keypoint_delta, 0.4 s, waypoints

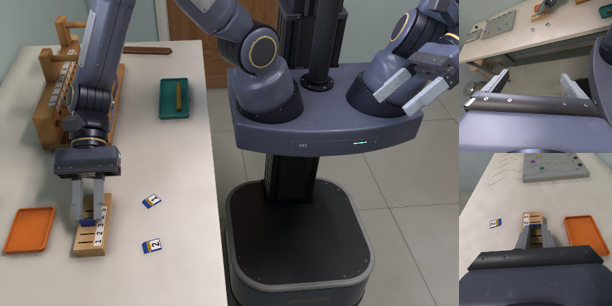R -250 600 512, 8 53 -84, -99 -1 -10, 23. L 293 429 628, -74 59 -33, -8 41 91, 110. Camera 1437, 1 66 75, 100 -1 0

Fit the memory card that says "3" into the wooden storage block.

R500500500515500501486500498 L500500500500500500500500500
